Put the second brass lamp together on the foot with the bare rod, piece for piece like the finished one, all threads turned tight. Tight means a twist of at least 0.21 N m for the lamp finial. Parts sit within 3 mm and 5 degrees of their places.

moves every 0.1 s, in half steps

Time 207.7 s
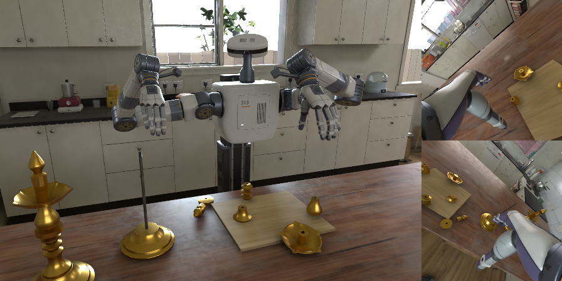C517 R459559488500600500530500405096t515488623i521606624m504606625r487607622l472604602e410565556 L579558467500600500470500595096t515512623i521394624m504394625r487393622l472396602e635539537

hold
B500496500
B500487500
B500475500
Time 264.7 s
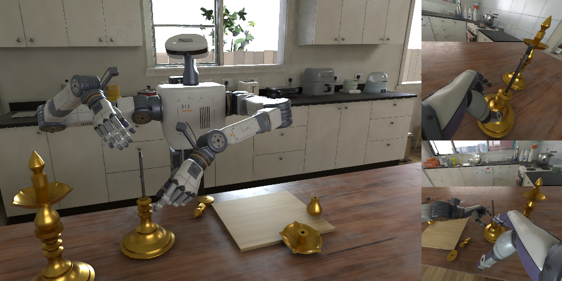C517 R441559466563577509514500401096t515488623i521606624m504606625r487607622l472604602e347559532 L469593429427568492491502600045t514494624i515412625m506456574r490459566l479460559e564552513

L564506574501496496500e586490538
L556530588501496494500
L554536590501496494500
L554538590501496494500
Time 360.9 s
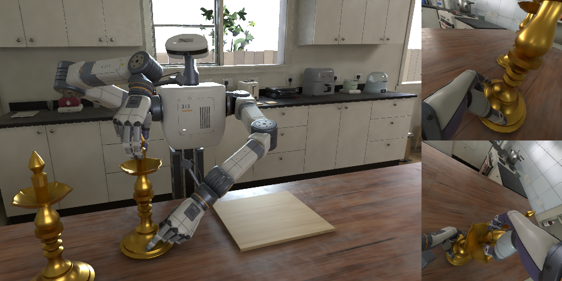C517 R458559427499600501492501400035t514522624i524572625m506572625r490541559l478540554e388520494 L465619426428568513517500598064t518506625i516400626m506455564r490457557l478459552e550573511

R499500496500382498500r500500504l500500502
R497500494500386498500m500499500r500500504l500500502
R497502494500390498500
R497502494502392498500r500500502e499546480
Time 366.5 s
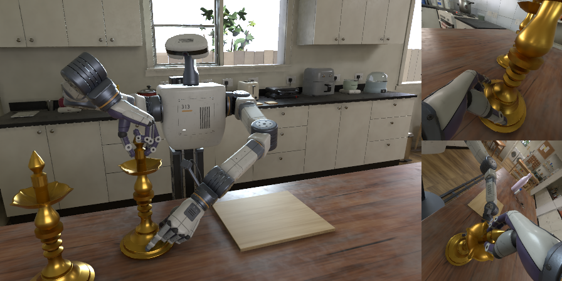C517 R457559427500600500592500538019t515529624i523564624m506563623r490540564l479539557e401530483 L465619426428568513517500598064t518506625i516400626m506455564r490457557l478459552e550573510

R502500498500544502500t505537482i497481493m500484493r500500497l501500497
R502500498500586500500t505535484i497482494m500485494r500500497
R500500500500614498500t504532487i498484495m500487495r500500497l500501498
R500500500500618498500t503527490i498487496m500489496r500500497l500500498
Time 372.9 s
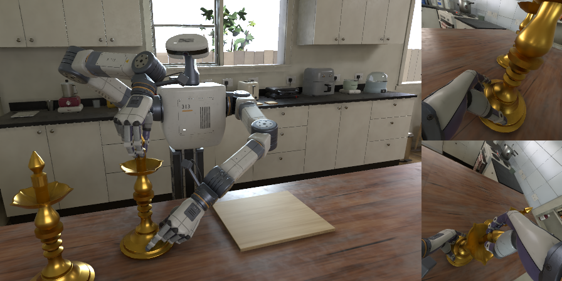C517 R458559427500600500473500404017t515530624i524560624m508565625r490543556l478541551e394509497 L465619426428568513517500598063t518506625i516400626m506455564r490457557l478459552e550573511

R495502497500516500500t513533485m497480490
R495502497500530500500e523498490
R495502497500526500500
hold
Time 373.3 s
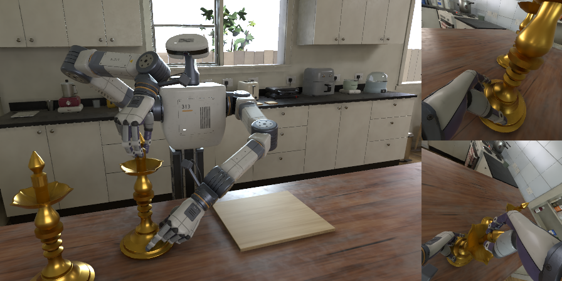C517 R458559427500600499462499408017t517530624i524560624m508565624r490543556l478541551e397509496 L465619426427568513518500598064t518506625i516400626m506455564r490457557l478459552e550574511

R496502499
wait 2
Rt506518494i498494498m498489496
Rt500499500i500499500m500499500
Rt500498500i500502500m500502500
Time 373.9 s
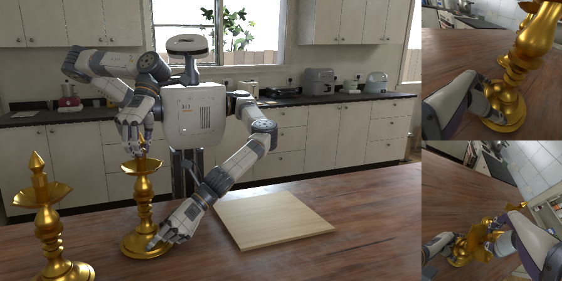C517 R458559427500600499461499408019t516529624i524561624m508566625r490543556l478541551e397509496 L465619426428568513518500598064t518506625i516400626m506455564r490457557l478459552e550573510

Rt501496500i500504500m501504500
R498504498502502500500t500490500i500511500m500510500r500499502l500499502
Rt499486500i500516500m499512500r500497503l500499504
Rt499491500i499514500m498507500r500498506l500499503
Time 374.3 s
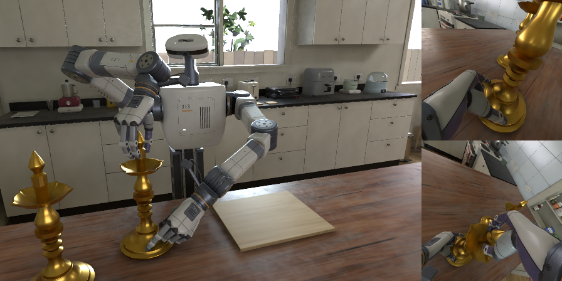C517 R458559427500600500460500409039t516519624i525572625m509575625r490541558l478541553e398509496 L465619426428568513517500598064t518506625i516400626m506455564r490457557l478459552e550573511

Rt499497500i499506501m498502500r500499504l501499505
Ri499500501
Rr500500502l501499504
Rr500500502l500500502
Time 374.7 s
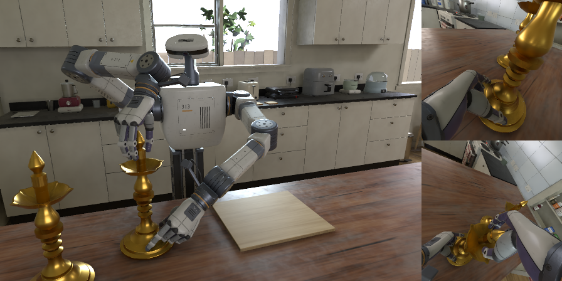C517 R458559427500600500460500409046t515516624i524577625m507577625r490540563l479539558e398509496 L465619426428568513517500598064t518506625i516400626m506455564r490457557l478459552e550573511

Rr500500502
Rr500500502l500500501
Rr500500502
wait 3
R497498496500498500500 L496510501
R497482496500486500500 L496492501
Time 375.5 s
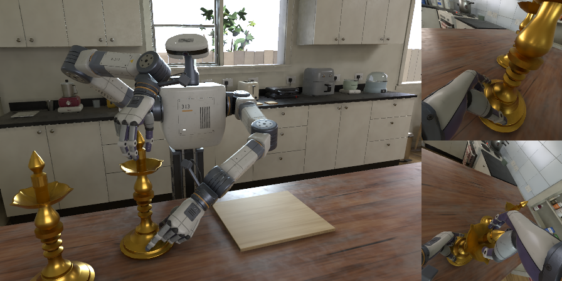C517 R458559427500600500461500408046t515516624i523577625m507577625r490540566l479539560e398509496 L465619426428568513518500598063t518506625i516400626m506455564r490457557l478459552e550573511

R500464498500472500500 L502472500e510488500
R500450498500462500500 L526456496
R498446500500460500500 L555448490t499498500i500501500m500500499l500500499
R500446502500460500500 L579448486t500512497i500489497m500501508r500502506l501502505
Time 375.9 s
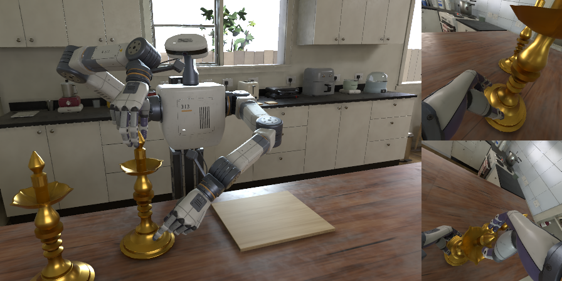C517 R457550427500600500481500402046t515516624i523577625m507577625r490540566l479539560e393508499 L469612425428568513518500598048t515495627i515410628m506455563r490457557l478459552e554570511

R502448502500462500500 L585454485
R502450500500462500500 L579460486m500500507
R501452504500460500500 L567464486m500500505r500500502l500500502
R501456516500460500500e479512506 L551470491t500501500r500500502l500500502
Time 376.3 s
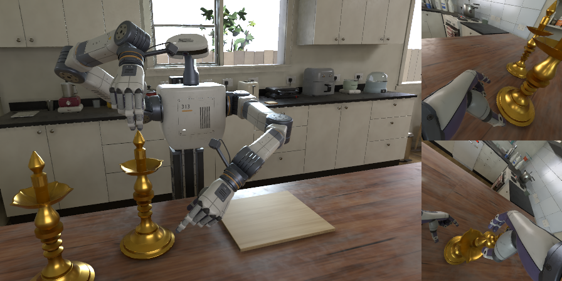C517 R458539427499600500512500401046t515516624i523577625m507577625r490540566l479539560e390509500 L486603422428568513518500598065t515508624i515399625m506456573r490459563l479461557e563568513

R501472518500474500500 L530484495r500500502
Lr500500502l500500502
Lr500500502
Rt500499500i500502500m500502500 L500500498
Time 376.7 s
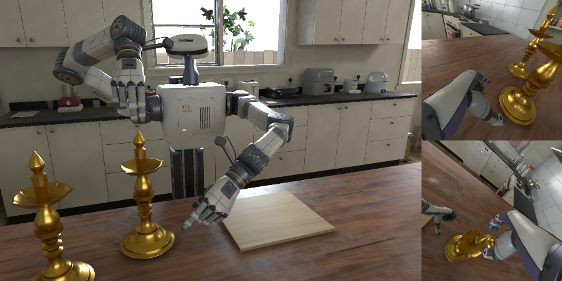C517 R458537429499600500520500402046t515516624i523577625m507577625r490540566l479539560e388510501 L489601422428568513518500598065t515508624i515399625m506456575r490459565l478461559e564567513

R498494511t500493500i500507500m500507500 L500500500
R493484528
R489474544
R487470555
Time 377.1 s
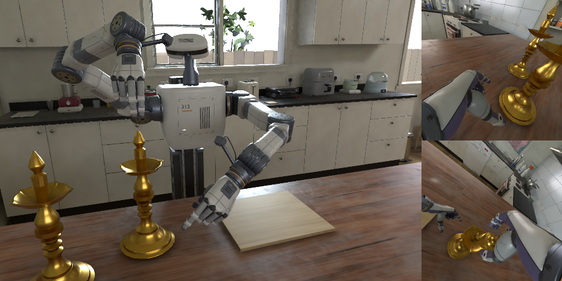C517 R457533435499600500520500402059t515510624i524584626m507584625r490540566l479539560e386509503 L489601422428568513518500598065t515508624i515399625m506456575r490459566l478461559e564567513

R489472553
R491476542
R494486525
hold
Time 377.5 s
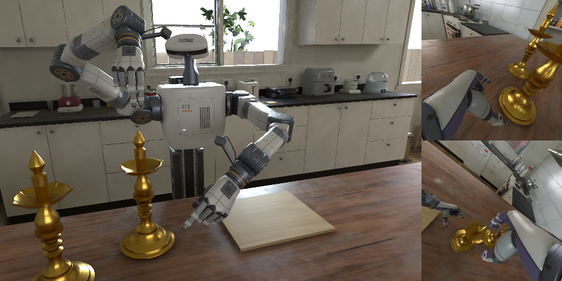C517 R455529443499600500520500402060t515509624i524584625m507584625r490540566l479539560e382507507 L489601422428568513518500598065t515508624i515399625m506456575r490459566l478461559e564567513

hold
hold
R500500500
hold
R500498502
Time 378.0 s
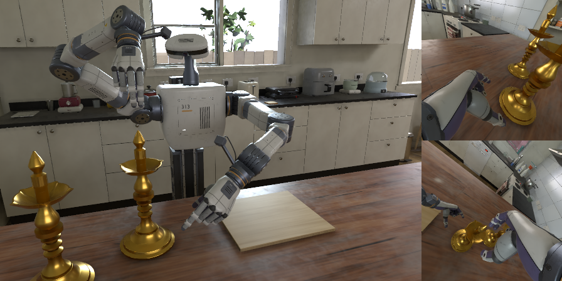C517 R455529443499600500520500402060t515509624i524584625m507584625r490540566l479539560e382507507 L489601422428568513518500598065t515508624i515399625m506456575r490459566l478461559e564567513

R501496504
hold
hold
hold
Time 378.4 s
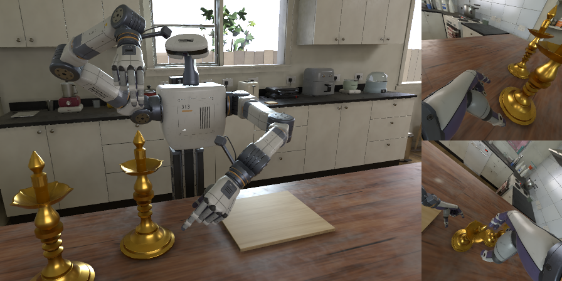C517 R455529443499600500520500402060t515509624i524584625m507584625r490540566l479539560e382507508 L489601422428568513518500598065t515508624i515399625m506456575r490459566l478461559e564567513

hold
hold
hold
hold
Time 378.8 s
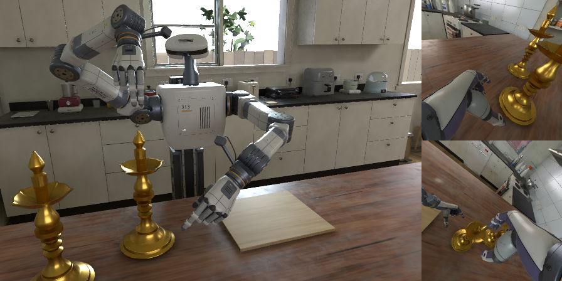C517 R455529443499600500520500402060t515509624i524584625m507584625r490540566l479539560e382507508 L489601422428568513518500598065t515508624i515399625m506456575r490459566l478461559e564567513

hold
hold
hold
hold
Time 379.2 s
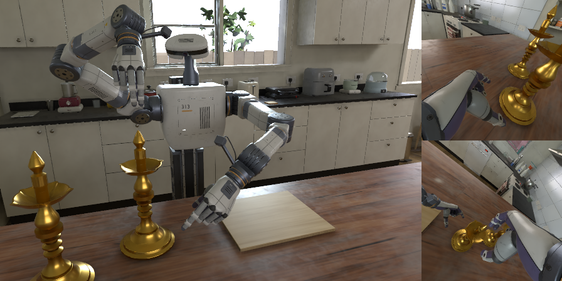C517 R455529443499600500520500402060t515509624i524584625m507584625r490540566l479539560e382507508 L489601422428568513518500598065t515508624i515399625m506456575r490459566l478461559e564567513

done
